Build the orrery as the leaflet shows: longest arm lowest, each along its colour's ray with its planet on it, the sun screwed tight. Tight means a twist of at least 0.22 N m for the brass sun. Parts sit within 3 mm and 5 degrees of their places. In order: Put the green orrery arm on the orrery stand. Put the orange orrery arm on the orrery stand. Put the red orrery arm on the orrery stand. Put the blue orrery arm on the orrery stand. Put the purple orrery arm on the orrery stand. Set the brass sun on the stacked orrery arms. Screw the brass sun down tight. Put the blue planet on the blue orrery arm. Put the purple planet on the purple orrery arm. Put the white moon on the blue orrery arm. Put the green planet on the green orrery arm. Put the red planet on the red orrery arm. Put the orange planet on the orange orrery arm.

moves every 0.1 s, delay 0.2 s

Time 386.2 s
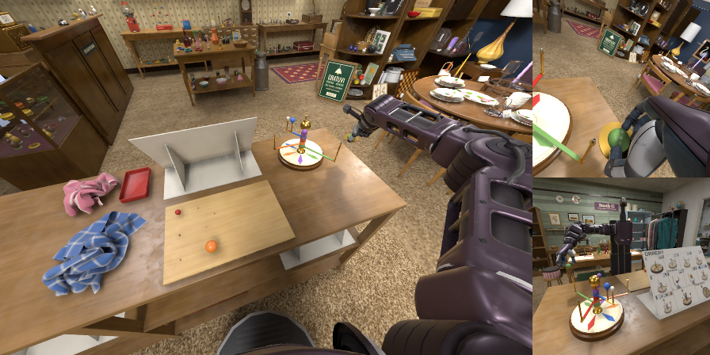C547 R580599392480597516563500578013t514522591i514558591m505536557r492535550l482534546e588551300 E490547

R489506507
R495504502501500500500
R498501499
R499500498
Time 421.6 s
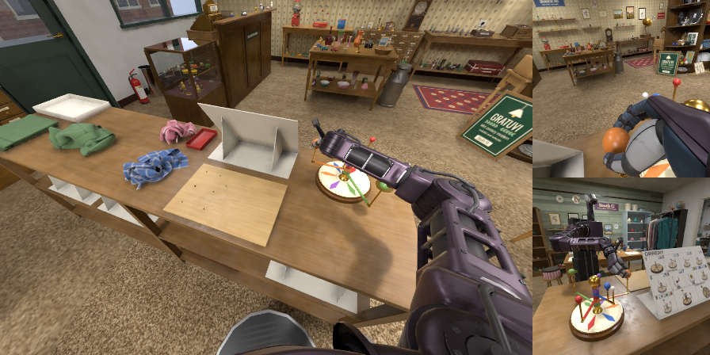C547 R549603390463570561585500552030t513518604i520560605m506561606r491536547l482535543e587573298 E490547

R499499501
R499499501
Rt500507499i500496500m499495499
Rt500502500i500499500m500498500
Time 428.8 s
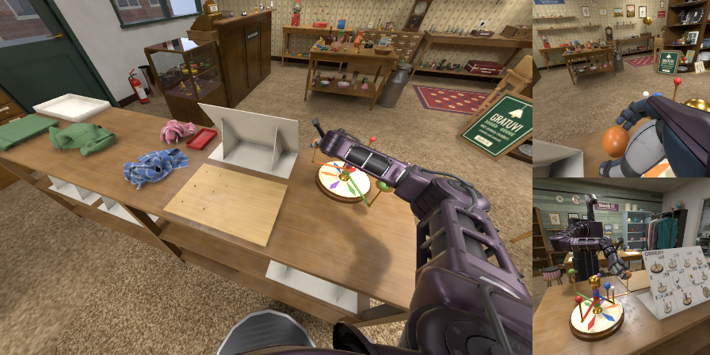C547 R550604390463571560585500552051t512507605i520571605m505570605r492534554l482533549e587573298 E490547

R509488484
R509490483
R507493486
R503496492
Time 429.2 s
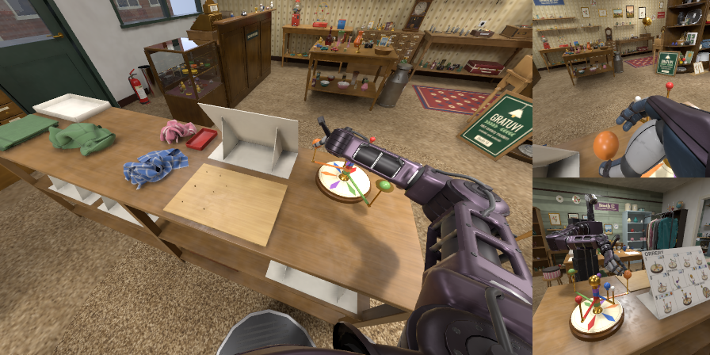C547 R553599385463571560585500552051t512507605i520571605m505570605r492534555l482533550e592571294 E490547

hold
R499499499
hold
hold
hold
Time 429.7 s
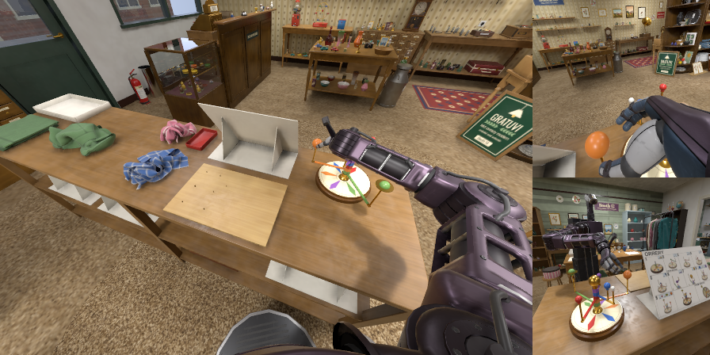C547 R554599383463571560585500552051t512507605i520571605m505570605r492534555l482533550e593570293 E490547

R500488498t500496500i499505501m500505500
R502476497t500494500i499506501m500506500
R505464494t500484499i500516500m500517500
R508458490t500485499i500514499m500515500e510482493
R514462485e514480488
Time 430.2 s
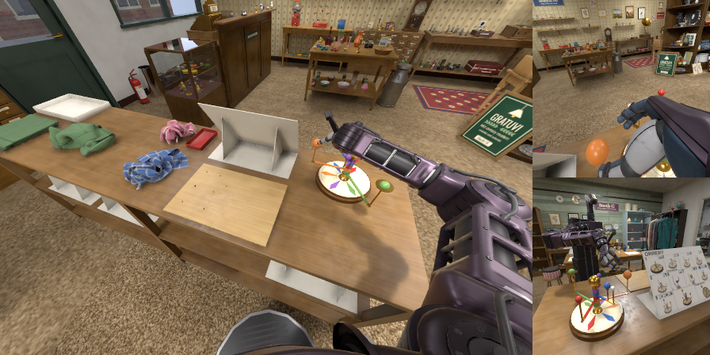C547 R555590382463571560585500552066t512500605i520580606m505578606r492534555l482533550e595567292 E490547

R518470481
R516480483
R510487488m500501500
R504495494
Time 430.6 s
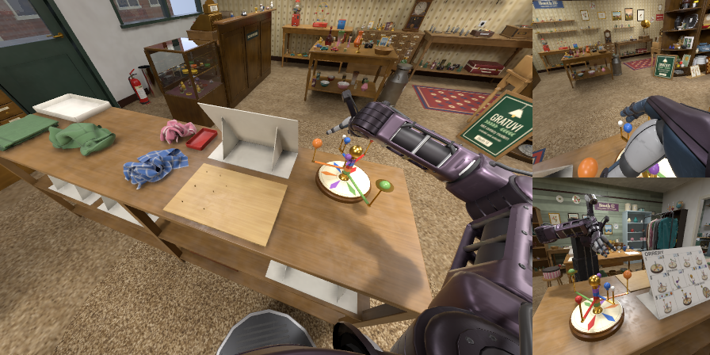C547 R562577376463571560585500552081t512490603i520589604m505589606r492534555l482533550e600560287 E490547

hold
hold
hold
hold
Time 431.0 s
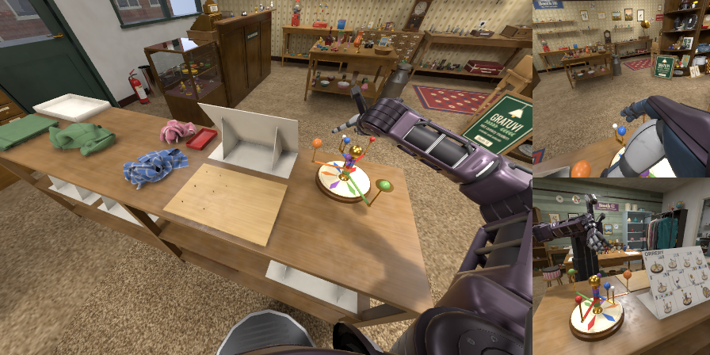C547 R563576375463571560585500552081t512490603i520589604m505590606r492534555l482533550e602560285 E490547

hold
hold
hold
hold
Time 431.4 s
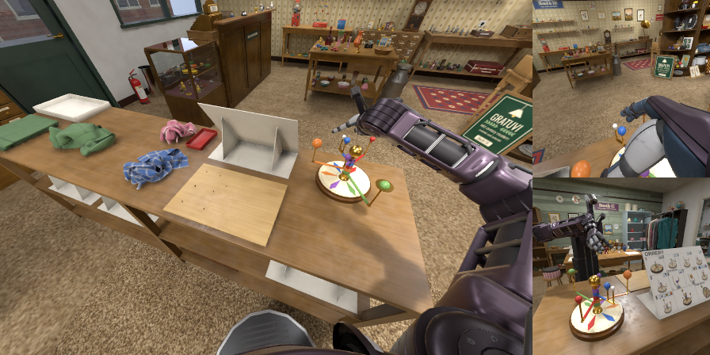C547 R563576375463571560585500552081t512490603i520589604m505590606r492534555l482533550e602560285 E490547

hold
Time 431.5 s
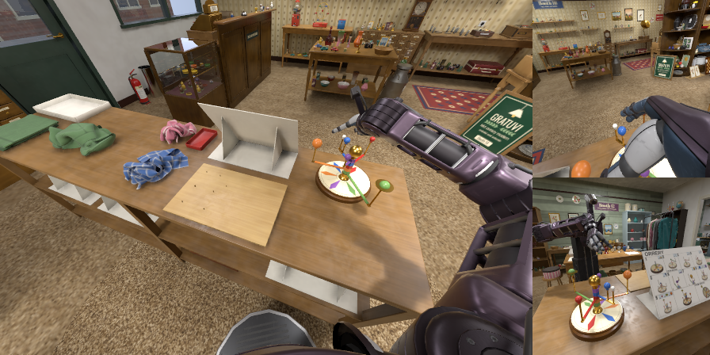C547 R563576375463571560585500552081t512490603i520589604m505590606r492534555l482533550e602560285 E490547

hold
hold
hold
hold
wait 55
done
